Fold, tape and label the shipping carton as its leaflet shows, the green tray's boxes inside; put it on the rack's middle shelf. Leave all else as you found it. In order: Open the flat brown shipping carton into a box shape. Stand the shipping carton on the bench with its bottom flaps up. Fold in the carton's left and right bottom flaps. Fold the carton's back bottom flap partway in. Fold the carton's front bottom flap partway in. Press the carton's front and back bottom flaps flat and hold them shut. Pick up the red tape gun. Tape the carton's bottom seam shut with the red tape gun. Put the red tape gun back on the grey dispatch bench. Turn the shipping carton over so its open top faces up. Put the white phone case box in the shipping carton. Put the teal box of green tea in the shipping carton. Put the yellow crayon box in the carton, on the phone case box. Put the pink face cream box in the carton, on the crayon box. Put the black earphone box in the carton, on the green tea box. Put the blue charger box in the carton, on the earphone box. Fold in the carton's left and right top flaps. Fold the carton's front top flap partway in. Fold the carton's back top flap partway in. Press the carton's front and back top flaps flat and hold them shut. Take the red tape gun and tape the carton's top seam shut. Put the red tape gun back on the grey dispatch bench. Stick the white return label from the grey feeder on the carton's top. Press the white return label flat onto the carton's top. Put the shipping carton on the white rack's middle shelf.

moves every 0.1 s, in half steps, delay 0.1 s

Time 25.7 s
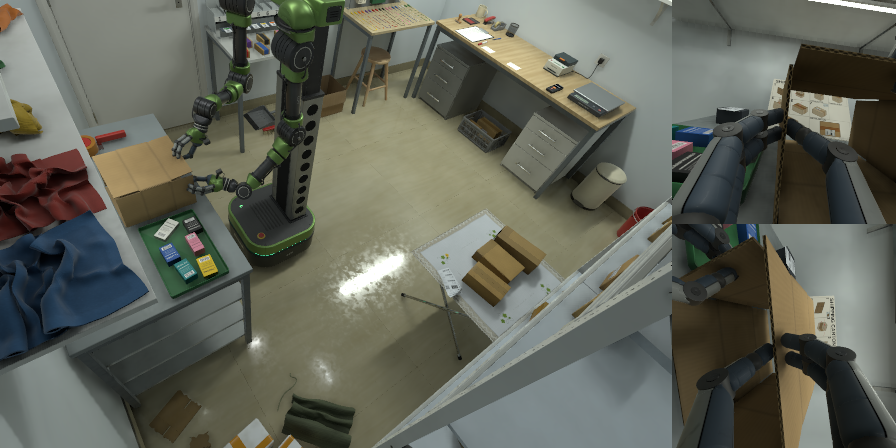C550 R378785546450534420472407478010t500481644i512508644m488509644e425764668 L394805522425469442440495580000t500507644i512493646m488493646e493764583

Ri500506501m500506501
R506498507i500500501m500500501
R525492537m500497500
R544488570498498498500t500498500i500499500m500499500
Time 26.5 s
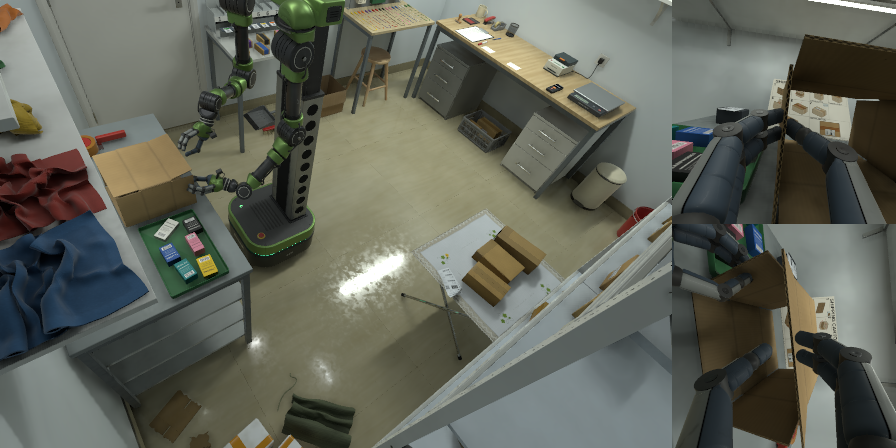C550 R384784556455534418467408480026t500478645i512521647m488521647e428764680 L394805523425469442440495580000t500507644i512493646m488493647e493764583

R498504548470486458500
R496506546466488458500
R493508543463492461500
R491512541461496462500
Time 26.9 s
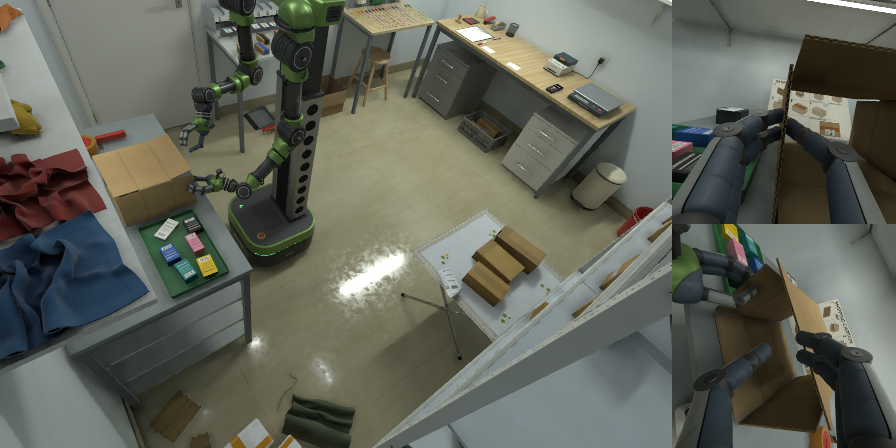C550 R385785564469531410448415489026t500478645i512521647m488521647e435762687 L394805523425469442440495580000t500507644i512493646m488493647e493764583

R487514536459500464500
R485516532459504464500
R481518527458508466500
R479522525456510467500
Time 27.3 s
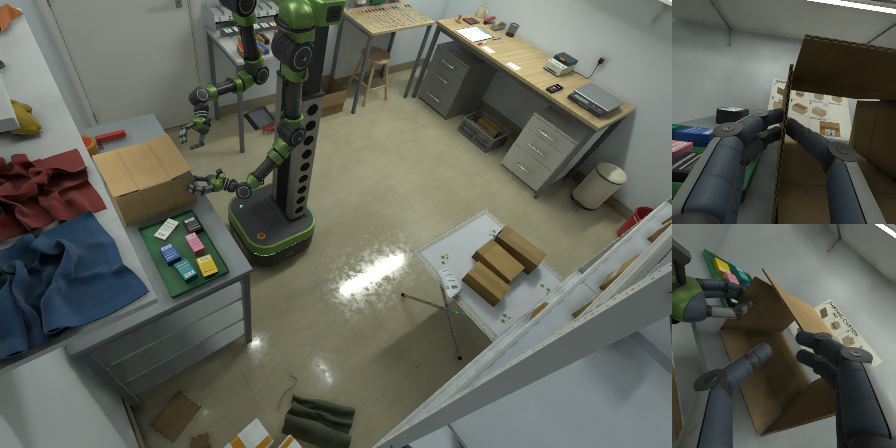C550 R383787569475516404432427505026t500478645i512521647m488521647e442761688 L394805523425469442440495580000t500507644i512493646m488493647e493764583

R477526524456512469500
R474526522457514471500
R474528520457518471500
R473528518457520473500
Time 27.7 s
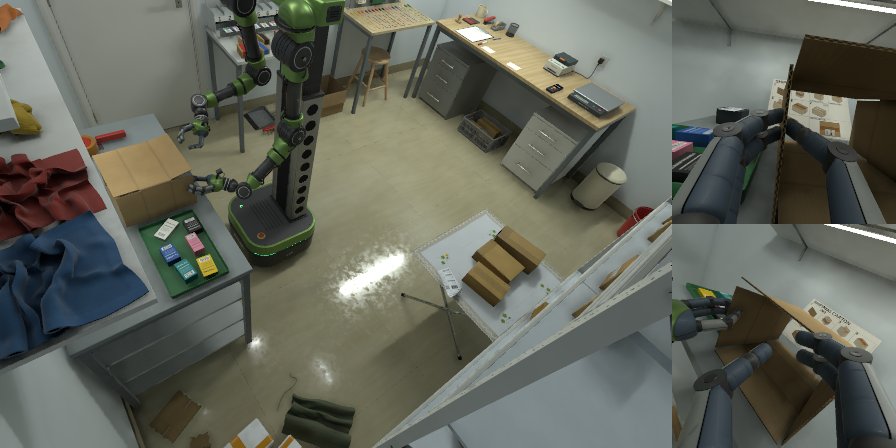C550 R379791573471499404421443524026t500478645i512521647m488521647e444761686 L394805523425469442440495580000t500507644i512493646m488493647e493764583

R472530521457524475500
R472530521458526477500
R470532521460530476500
R470534521462532478500 Lt500471481i500525486
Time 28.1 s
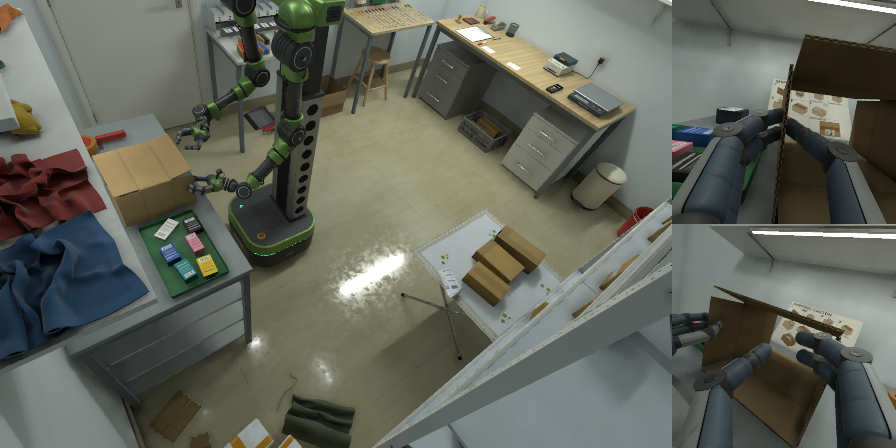C550 R375795576459482410419463545026t500478645i512521647m488521647e442761684 L394805523425469442440495580000t500507644i512493646m488493647e493764583

R468534522465536479500
R464536522467540481500
R464536522473544481500
R464538522478546482500
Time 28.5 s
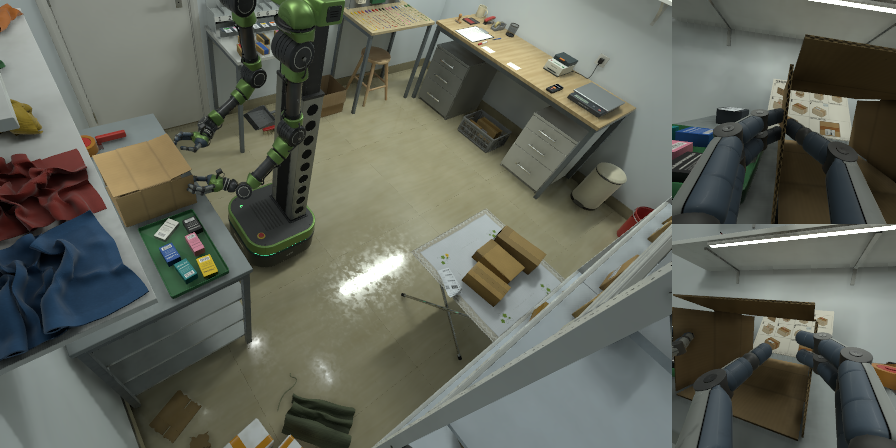C550 R369799579442470424425483564026t500478645i512521647m488521647e438762682 L394805523425469442440495580000t500507644i512493646m488493647e493764583

R473528518487534489500
hold
hold
R499502504500504498500
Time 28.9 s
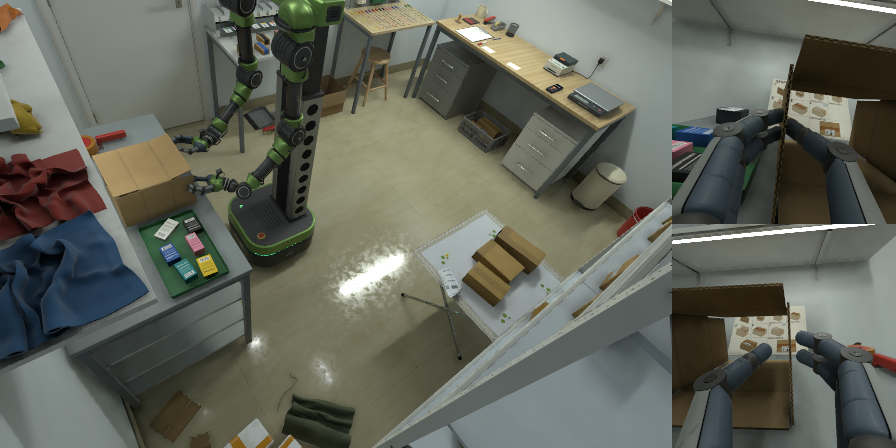C550 R364804582426469440439494579026t500478645i512521647m488521647e434763681 L394805523425469442440495580000t500507644i512493646m488493647e493764583

hold
hold
hold
R502498500
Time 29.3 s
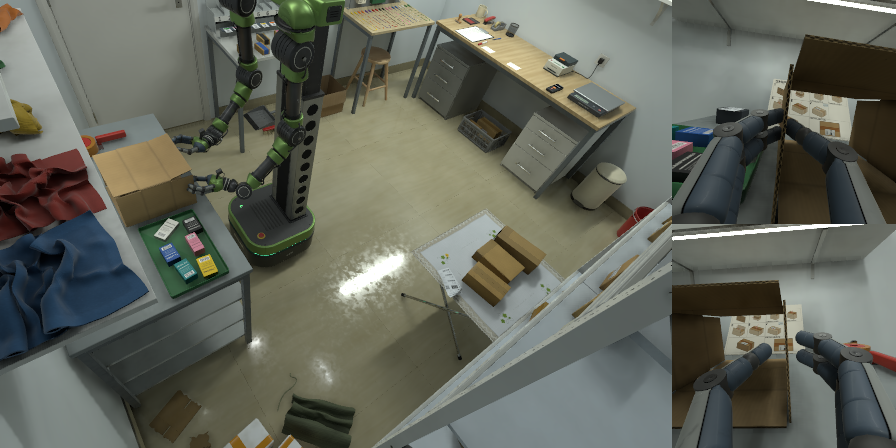C550 R364805583425469442440495580026t500478645i512521647m488521647e433763681 L394805523425469442440495580000t500507644i512493646m488493647e493764583

hold
R490498494
R473498481498500498500
R454498469495500497500
R444498461
R449500464495500497500
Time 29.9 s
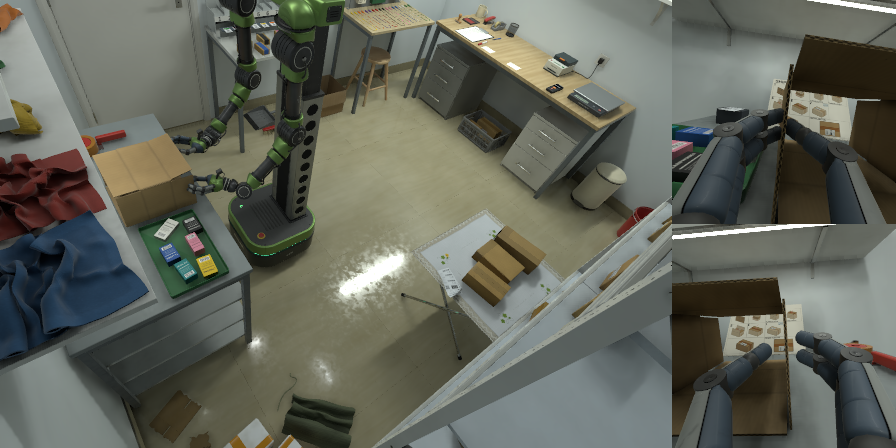C550 R361805581425469442440496580026t500478645i512521647m488521647e432764678 L394805523425469442440495580000t500507644i512493646m488493647e493764583

R466500477
hold
hold
Rt500504500i500495500m500495500
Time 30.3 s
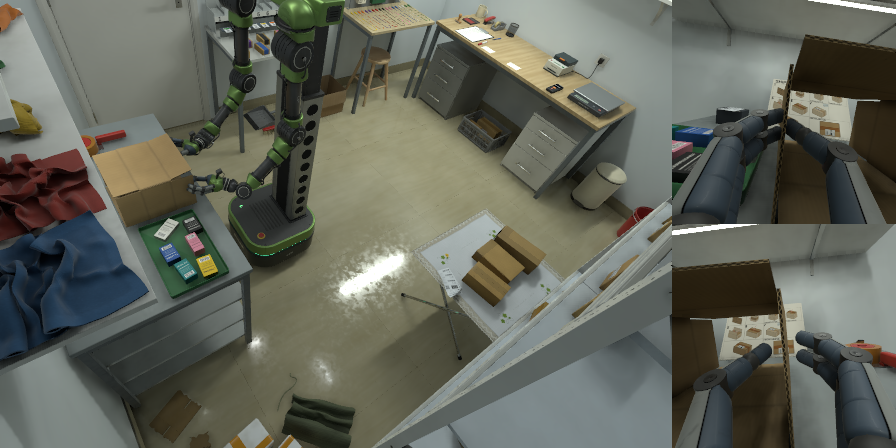C550 R354805576424469442440498580026t500478645i512521647m488521647e427764672 L394805523425469442440495580000t500507644i512493646m488493647e493764583

hold
Rt500504500i500495500m500495500
Rt500504500i500495500m500495500
Rt500504500i500495500m500495500
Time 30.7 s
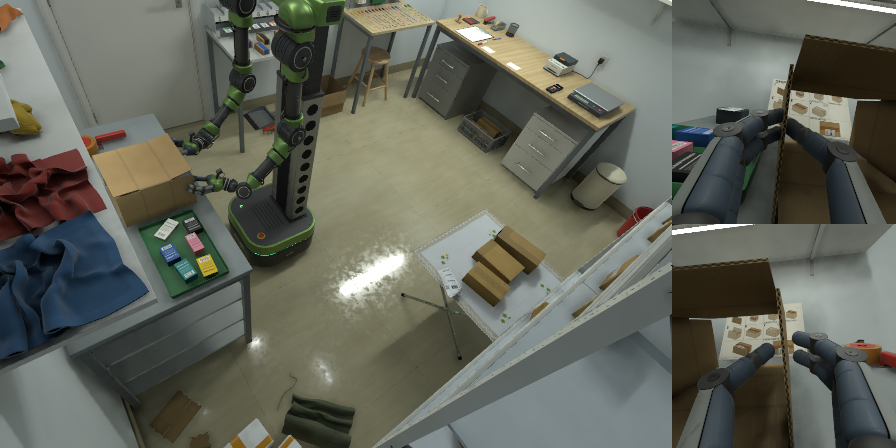C550 R354805576424469442440499580018t500482645i512517647m488516647e427764672 L394805523425469442440495580000t500507644i512493646m488493647e493764583

Rt500504500i500495500m500495500
Rt500504501i500494500m500495500
Rt500504501i500494500m500495500
Rt500505500i500494500m500495500
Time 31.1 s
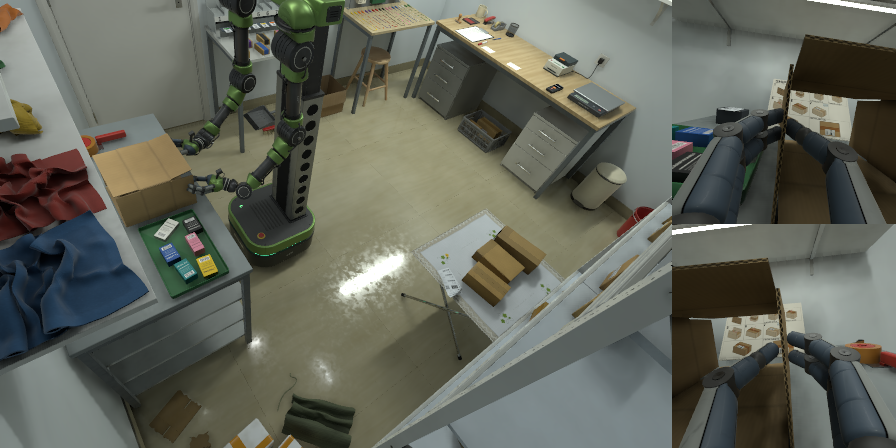C550 R354805576424469442440499580008t500486645i512511647m488511647e427764672 L394805523425469442440495580000t500507644i512493646m488493647e493764583

Rt500506500i500495500m500494500
R500478500502500498500t500506500i500499500 L501478504499500496500
R498440500503500493500t500512494i500489495m500490495 L497442507498500490500
R496404499509500484500t500524485i500479489m500481489 L494404508504502481500
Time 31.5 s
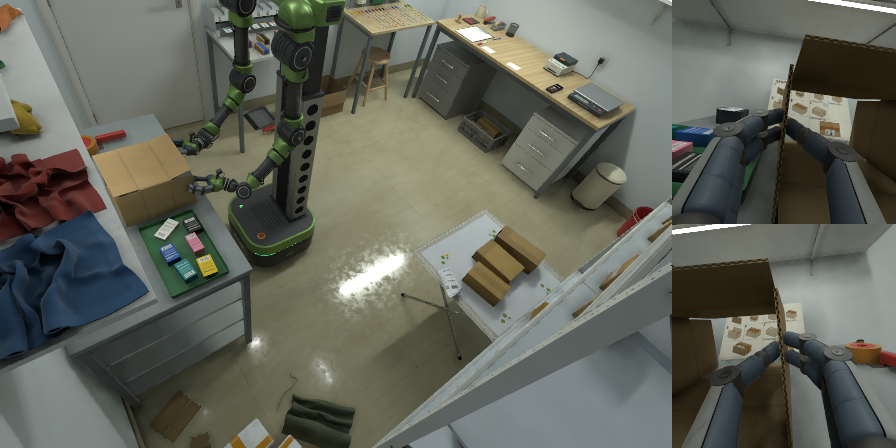C550 R354804576424469442440499580000t500490647i512508648m488507648e427764672 L394804523425470442440496580000t500507644i512493646m488493647e494764584

R494382499517500474500t500532476i500471482m500473483 L491380504512502471500
R489378498524500468500t500531478i500472483 L488376501521502467500i500525485m500528484
R485386499525502466500m500473484 L487386497523500466500
R481398498524502468500 L484398493524500468500
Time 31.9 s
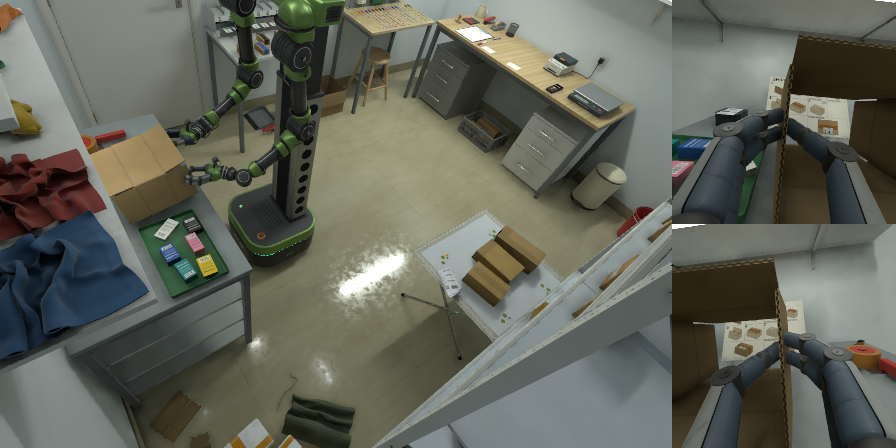C550 R353790575422483440439500579000t500492645i512506647m488506646e436763683 L392789523421483442441500581000t500507644i512493646m488493646e505762593

R477408497524502468500 L480408492524500468500
R474414495524502468500 L475416491524500470500
R470418494526502468500 L472418492524500468500
R466418495527502465500 L467418491527500465500
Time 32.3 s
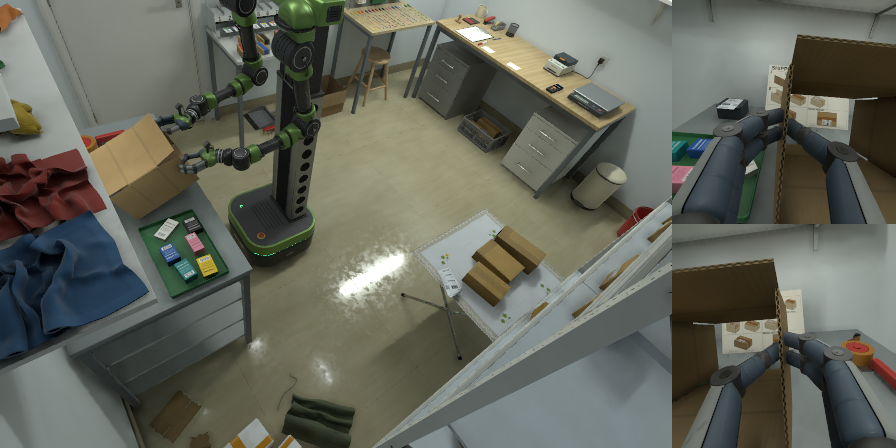C550 R350775574421505439439500580000t500492645i512506647m488506646e440761686 L388775522420506441441501581000t500507644i512493646m488493646e509760596

R459420493530502460500 L463416490529500463500
R455426492532502458500 L456422487532500460500
R451434491533504456500 L453430484532500458500
R448444489533504456500 L449440483534500458500
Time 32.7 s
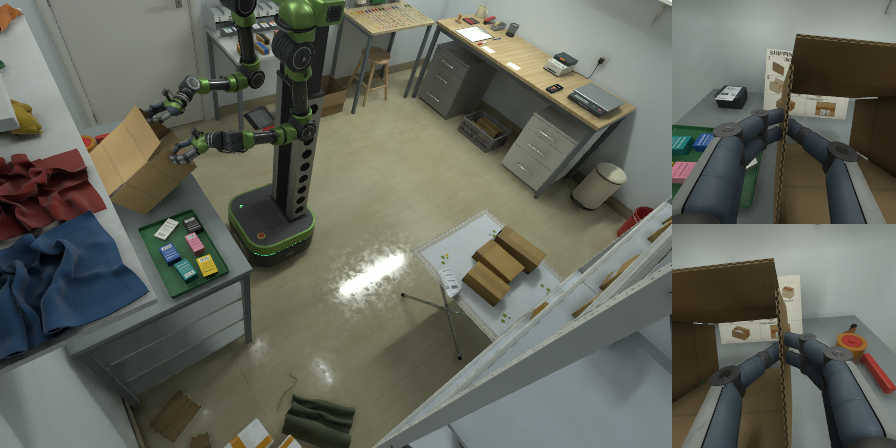C550 R344763573424528442440500580000t500492645i512506647m488506646e435763680 L383763521423529444441500581000t500507644i512493646m488493646e503762590

R446450488533504456500 L449448481534500458500
R446460486533502456500 L447458481534500458500
R445468484533502456500 L446466479532500458500
R445478484533500456500 L444476480531500456500
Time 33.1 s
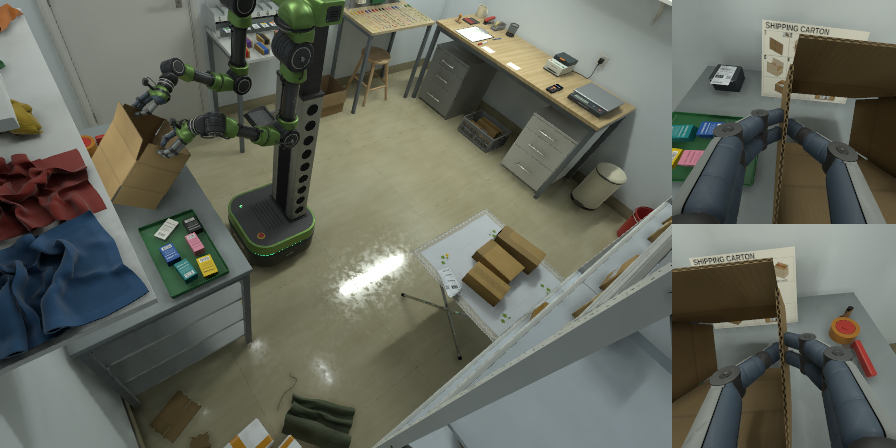C550 R336755571432555451441500581000t500492645i512506647m488506646e420764665 L374755518432555451441500581000t500507644i512493646m488493646e484764576

R445486482533500456500 L444484478531502456500
R444496480531500456500 L441496476532502458500
R443504476531502456500 L443506474532500458500
R445516473532500458500 L442516472532500458500
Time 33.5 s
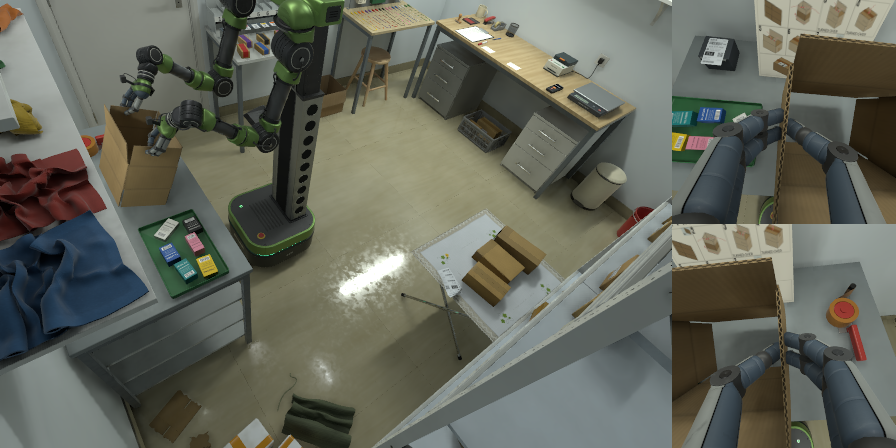C550 R327754568448577462442500581000t500492645i512506647m488506646e401759649 L366754514448577463442500581000t500507644i512493646m488493646e464759562

R447528473530500459500 L446528471530500459500
R453546474527500463500 L453544474527500463500
R465554479522500470500 L465554479520500471500
R481542488514500480500 L479542488513500483500
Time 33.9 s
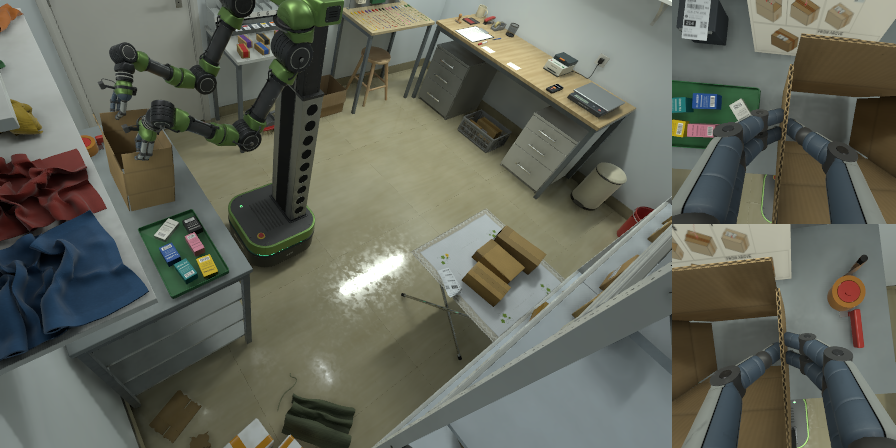C550 R319758564467591476442500581000t500492645i512506647m488506646e386750638 L357758510468592477442500581000t500507644i512493646m488493646e448750551

R493522495 Lt500472482i500526484
hold
hold
Rt500530480i500472483
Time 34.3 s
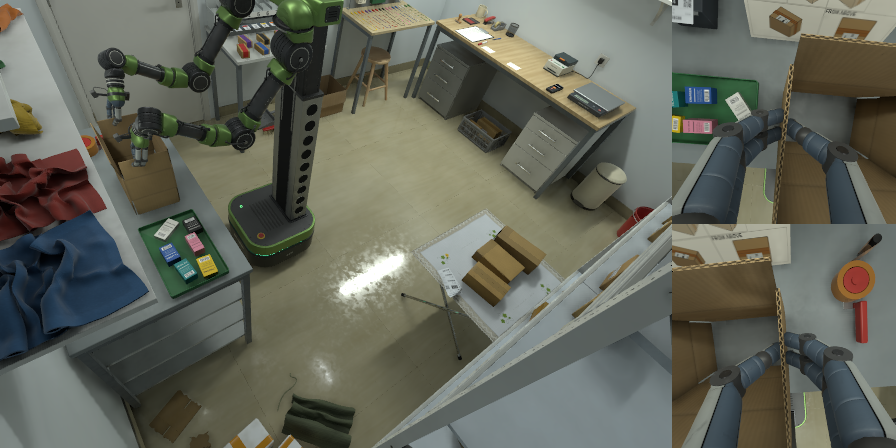C550 R316764562475595482442500582000t500492644i512506647m488506646e382747635 L354764508475595482442500581000t500507644i512493646m488493646e444747549

hold
Rt500519490i500484493m500486494
Rt500505498i500495498m500495498
Rt500499500i500501500m500501500
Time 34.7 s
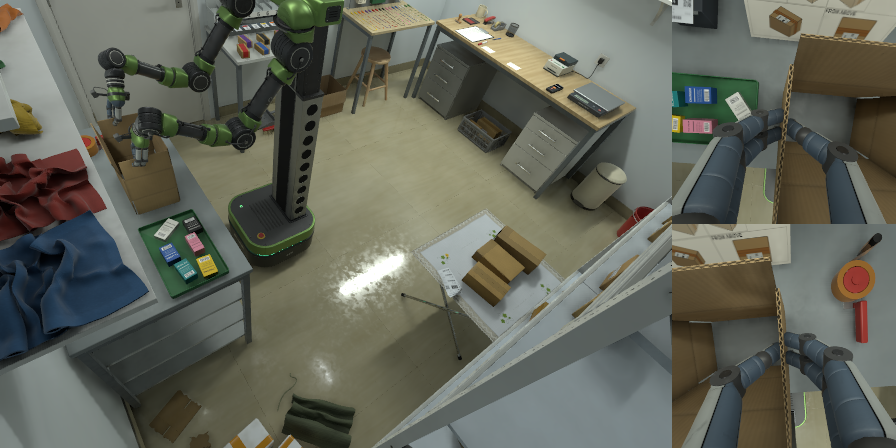C550 R316764562475595482442500582000t500492645i512507647m488507647e382747635 L354764508475595482442500581000t500507644i512493646m488493646e444747549

Rt500498500i500502500m500502500
Rt500497500i500503500m500503500
Rt500495500i500506500m500506500
Rt500485500i500513499m500513499
Rt500483500i500518500m500518500
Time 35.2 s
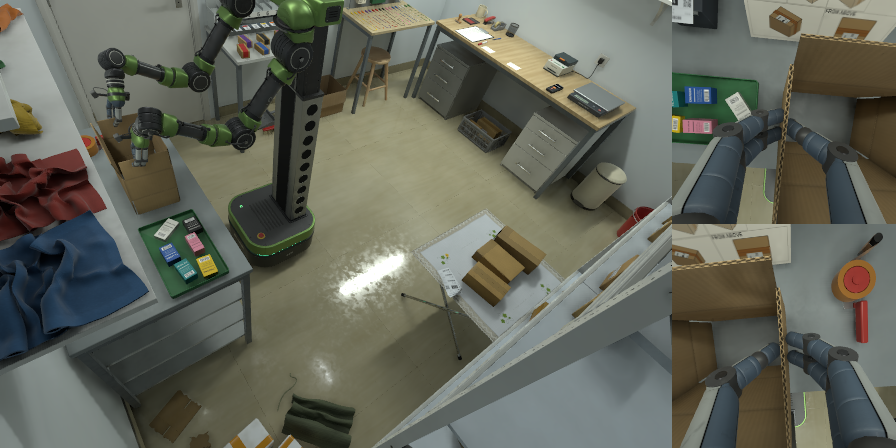C550 R316764562475595482442500581008t500486645i512512647m488512647e382747635 L354764509475595482442500581000t500507644i512493646m488493646e444747549

Rt500479500i500523500m500523500
Rt500476501i500526501m500526501
Rt500472501i500524502m500524502 Lt500483490i500513494m500515493
Rt500469500i500526500m500529500 Lt500495498i500504498m500505498
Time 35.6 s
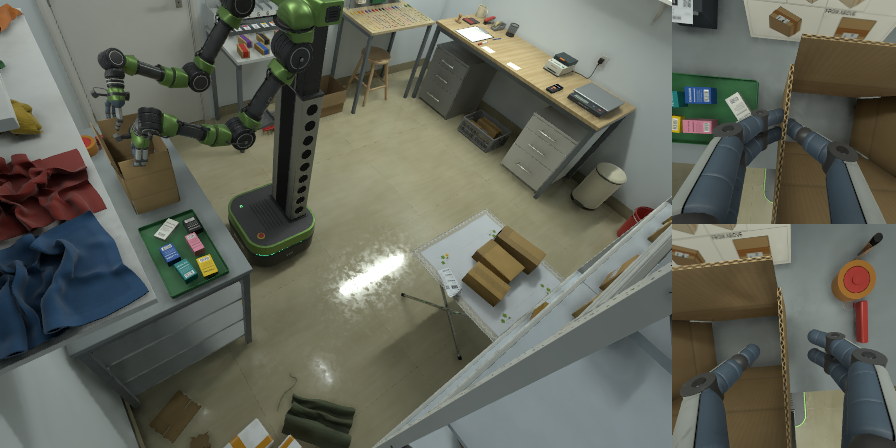C550 R316764562475595482442500581061t500460646i512538648m488538647e382747635 L354764509475595482442500581000t500507644i512493646m488493646e444747549

Rt500472499i500531498m500529499 Lt500501500i500499500m500499500
Rt500483499i500523498m500519499 Lt500502500i500498500m500498500
Rt500492500 L502500500t500503500i500497500m500497500
Rt500495499i500506499m500507499 Lt500505500i500495500m500494500
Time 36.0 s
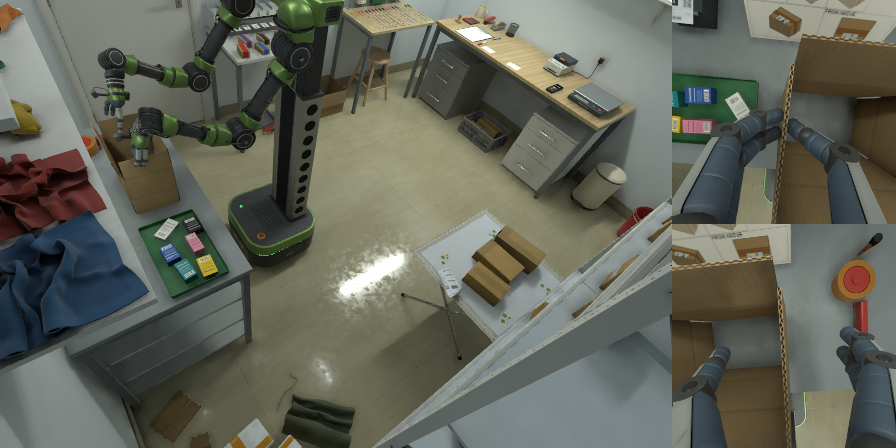C550 R316764562475595482442500581123t500429646i512570647m488568647e382747635 L354764509475595482442500581002t500510645i512491646m488491647e444747549

Rt500496500 Lt500515500i500487500m500487499
Ri500501500 Lt500521501i500481501m500482500
Rt500499500 Lt500525500i500475500m500477500
Lt500522501i500471500m500473500
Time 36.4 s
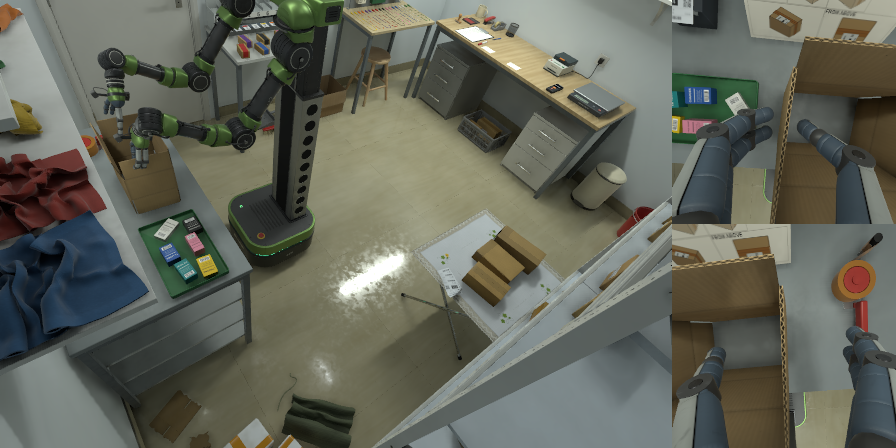C550 R316764562475595482442500581126t500424646i512574646m488574647e382747635 L354764508475595482442500581033t500527645i512477647m488477647e444747549

Lt500528500i500475501m500476501
Lt500529500i500472500m500469500
Lt500527500i500471499m500470499
Li500478499m500481499
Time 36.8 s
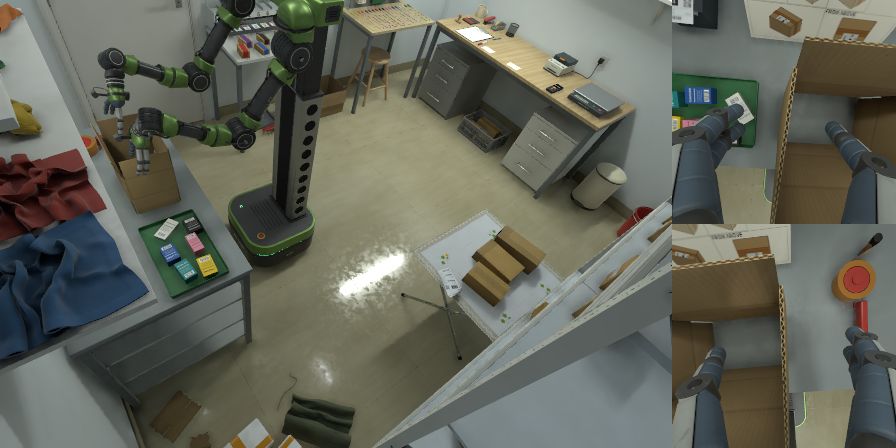C550 R316764562475595482442500581126t500425646i512574646m488574647e382747635 L354764508475595482442500581100t500560646i512443648m488443648e444747549

hold
Lt500505499m500495499
R501492504 L503498505502500500500m500496500
R491458516498500502500 L511494520506500501500m500497500
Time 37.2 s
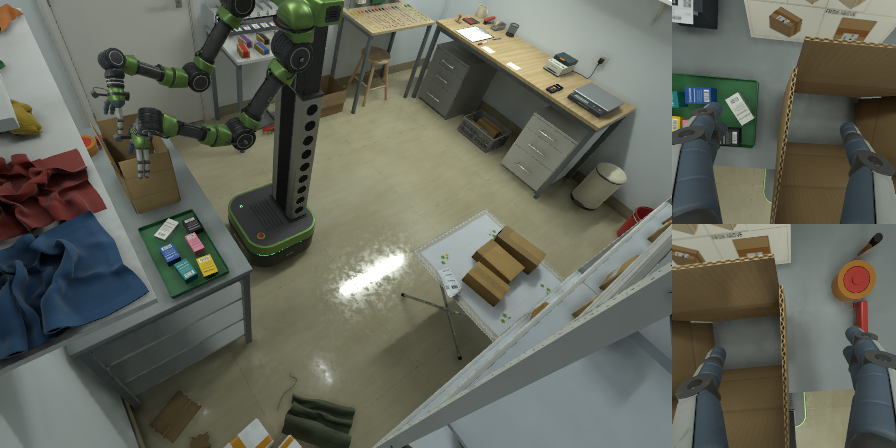C550 R316764562475595482442500581126t500425646i512574646m488574647e382747635 L354764508475595482442500581126t500574646i512426647m488428647e444747549

R481422535497500505500 L518490537510500500500
R468412567494500508500 L525488550515500501500
R460430597494498510500 L530486559518500500500
R458470616494498510500 L532484562521500501500
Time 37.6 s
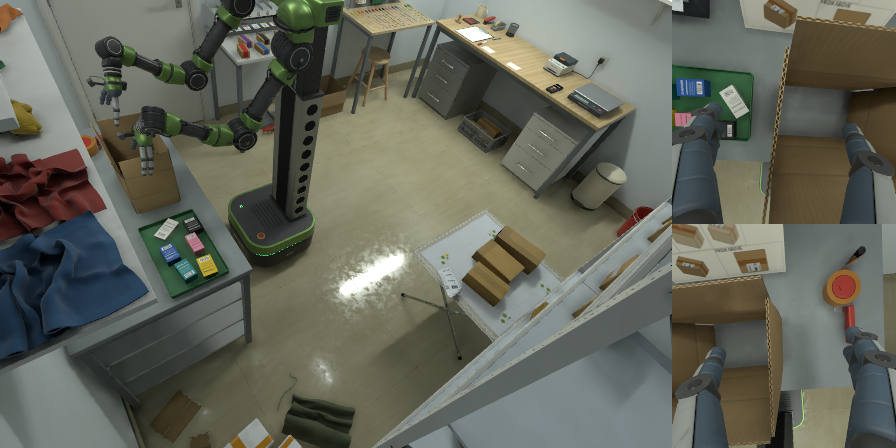C550 R313754568472594480442500581126t500425646i512574646m488574647e379746636 L357763513475596487442496581126t500575645i512426647m488426647e445749550

R460510615494498510500 L531484565521500501500
R477556579495500507500 L516486562
R495582534497500505500 L499490562511500502500
R523574483 L474494567511500502500
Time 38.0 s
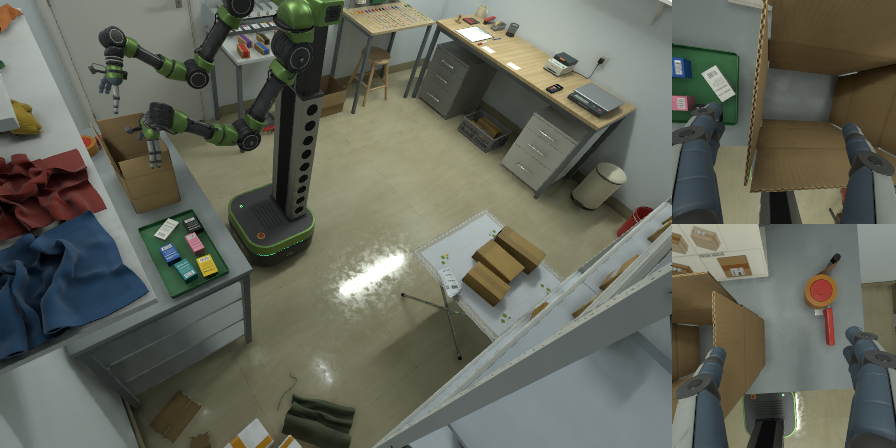C550 R307756584468592477441500581126t500425646i512574646m488574647e379749645 L361761524474596496442487580126t500575645i512426647m488426647e449751552

R542550450498500502500 L459498573512500506500
R551536435 L453506572514500509500
R551536435 L455514565515500511500
R545548445 L462528558512500510500
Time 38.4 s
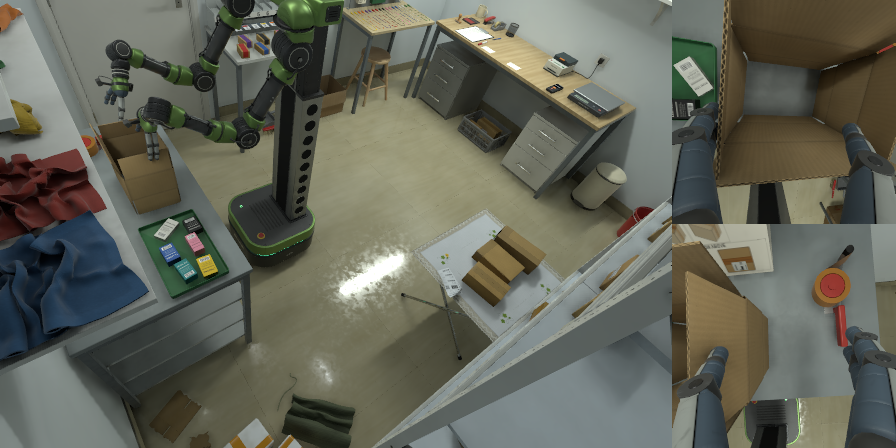C550 R312764577467591476441500581126t500428647i512574646m488574647e385752645 L355761534471596502442481579126t500575645i512424646m488421645e447752556

R537558457t500496498 L468540548507500505500i500503501m500507503
R526556472 L474550539496500499500i500504501m500510504
R516550482t500495498 L478554531486500491500i500504501m500511504
R510544492t500495498 L483558526480500486500i500504501m500512504
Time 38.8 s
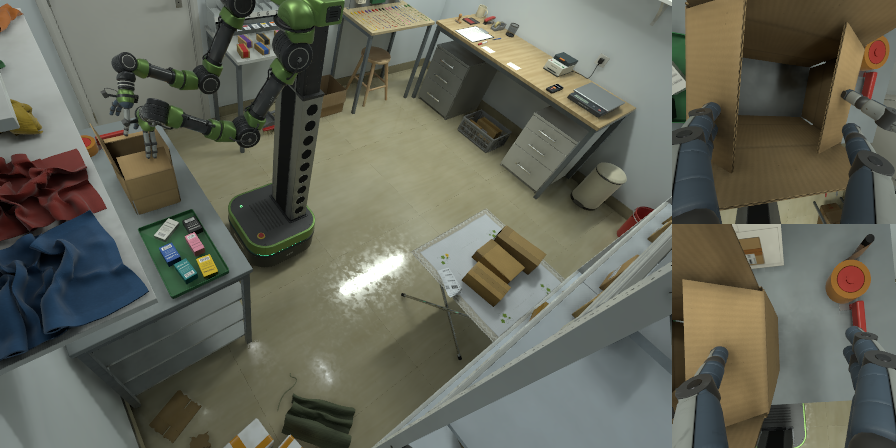C550 R317772570467591476442501581126t500427646i512574646m488574647e390754645 L350766541470595503442479579126t500575645i512425646m488420644e447752559

R507540494 L488558521476502483500i500502501m500513505
R504530499 L491558514476502483500i500500501m500513505
R504522499 L494556512476502483500i500499500m500513505
L497542507483500487500m500512505
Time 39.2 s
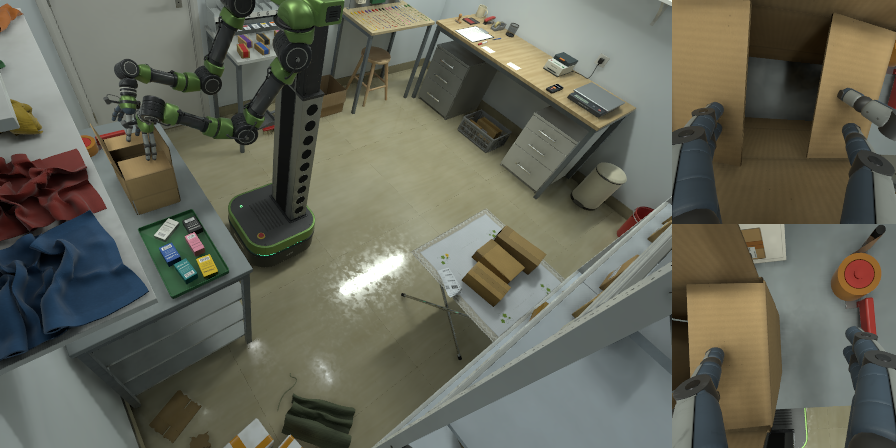C550 R318778569467591475441501581126t500423645i512574646m488574647e392755645 L348775544480597491441495581126t500575645i512427647m488424645e445752563

L501526504m500513505
Rt500501500
hold
Rt500502501
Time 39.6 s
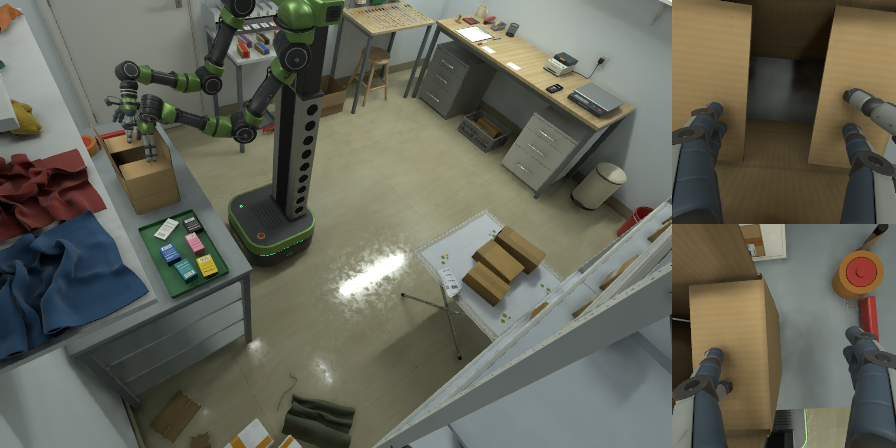C550 R318779569467591476441501581126t500423644i512574646m488574647e392755645 L347778544484598485441503581126t500576645i512426647m488428648e444752564

R500498502
Lt500499501m500507502
Rt500502501 Lm500506502
R501476506
R503438512t500502501 Lm500505502
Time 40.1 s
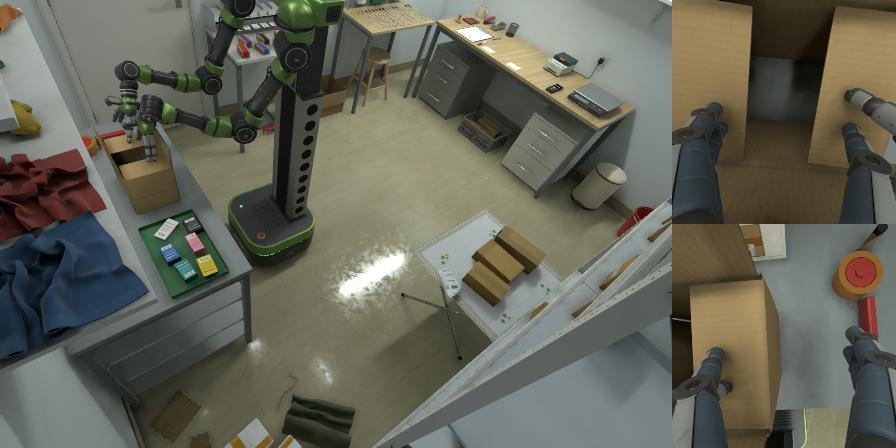C550 R318779569467591476441500581126t500424645i512574646m488574647e392755645 L347778545484598485441502581126t500575646i512426647m488429648e444752564

R504400520 Lm500504501
R503378522
R494378508502500500500t500499500 Lm500503501
R477390481503500497500
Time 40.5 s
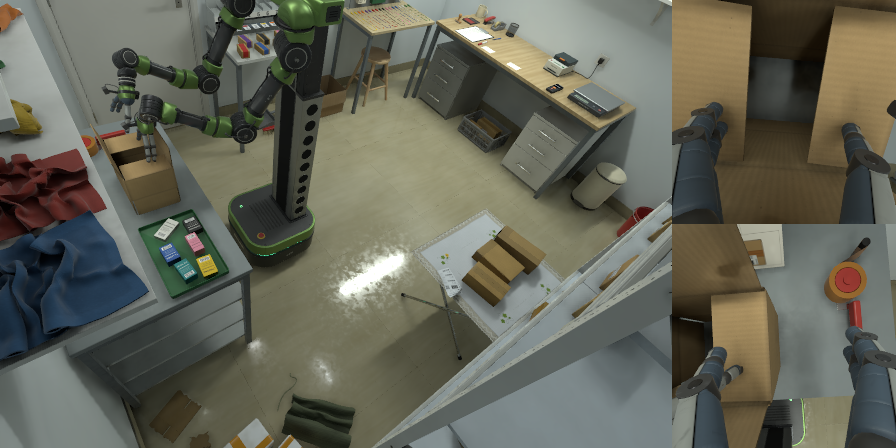C550 R318765572467591476441500581126t500426646i512574646m488574647e390754644 L347778545483598485441502581126t500575646i512426647m488429648e444752564

R461418445505500495500 L502506500m500502501
R446450416505500493500
R438476397506500492500 Lm500502501
R432492388506500492500 Lt500500499m500501500
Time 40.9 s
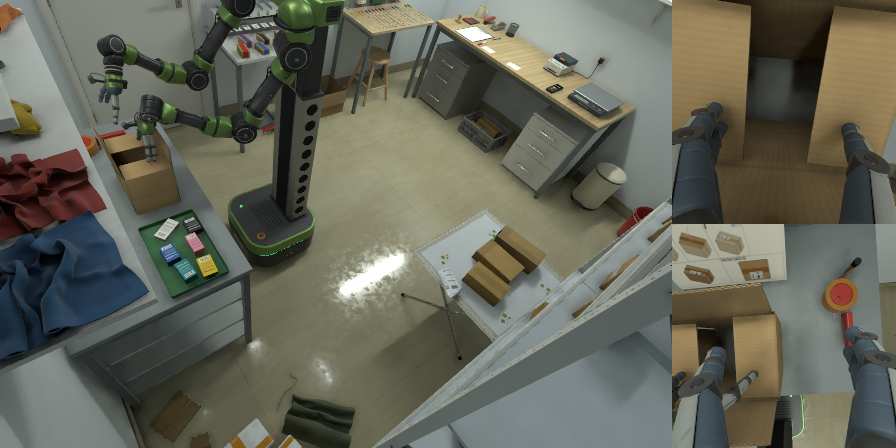C550 R312752564469593478441500581126t500424646i512574646m488574647e380746636 L347778545483598485441502581126t500575646i512426647m488428648e444752564

R431500386505500493500
R431508386505500493500
R448532405 Lm500501500
R472568439502500498500 Lm500501500
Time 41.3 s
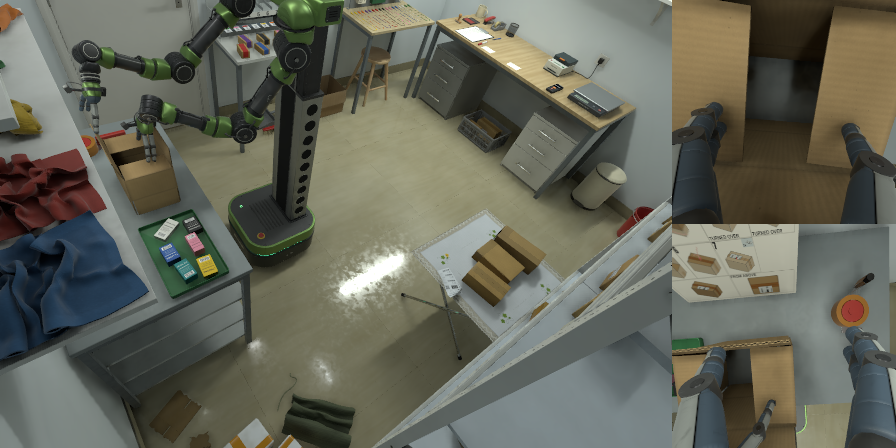C550 R301753546474595481441500581126t500424646i512574646m488574647e369731624 L347779545483598485441502581126t500575645i512426647m488428647e444752564

R506576480 Lt500501500m500500501
R536552516 Lm500499500
R555522537
R561504544
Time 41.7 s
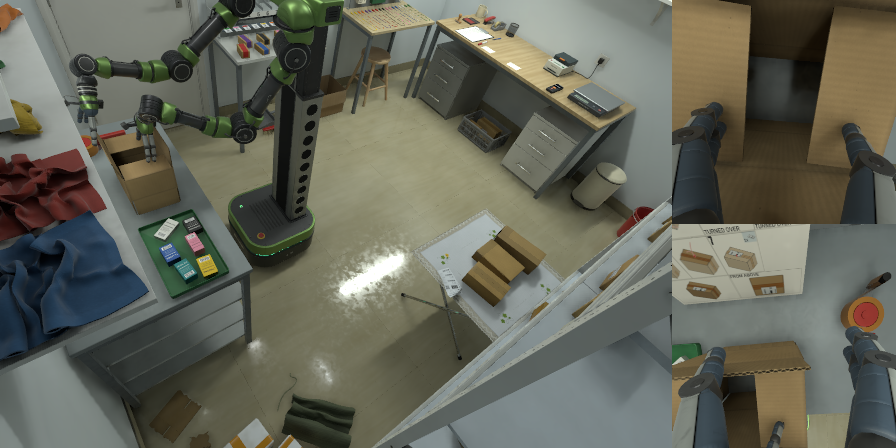C550 R301762542475595482441500581126t500424646i512574646m488574647e368728621 L347779545484598485441502581126t500575645i512426647m488427647e444752564

R561508546t500501500
R559516542502498500500
R554526541 Lm500499500
R551536538t500500499
